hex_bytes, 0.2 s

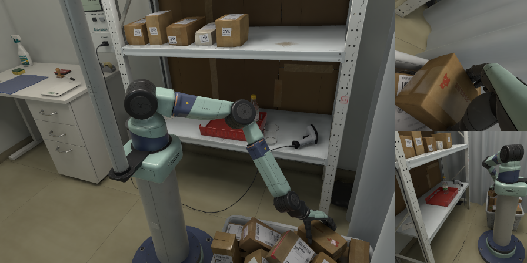R 397 1020 791, 26 88 -39, 84 0 55, 96, tips 16 -10 124, 21 107 122, 4 103 125, -13 104 122, -28 98 106. Camera 1396, -5 52 86, 99 10 0

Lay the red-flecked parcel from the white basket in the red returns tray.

73580068D8008008001CB800800800800800800800800800800800800800800800
